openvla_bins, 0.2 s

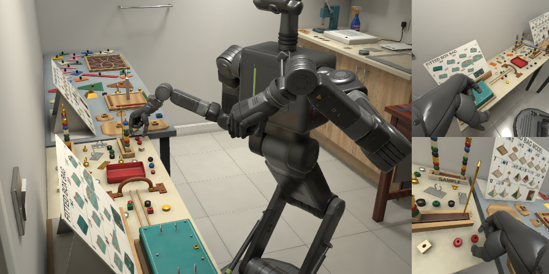R -299 -14 1989, -8 98 16, -96 -12 25, 21, tips 15 21 125, 16 71 126, 6 43 74, -10 40 66, -21 39 60. L 100 -10 1135, -1 68 73, 100 -4 5, 29, tips 15 -16 124, 15 -78 125, 6 -44 74, -10 -41 66, -22 -39 59. Base. Camera 826, 1 -91 -41

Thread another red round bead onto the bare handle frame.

128 135 128 128 128 128 38 127 130 128 127 125 128 128 128 128 128 128 128 128 128 128 128 128 128 128 128 128 78 128 128 128 128 128 128 128 128 128 128 128 128 128 128 128 128 128 128
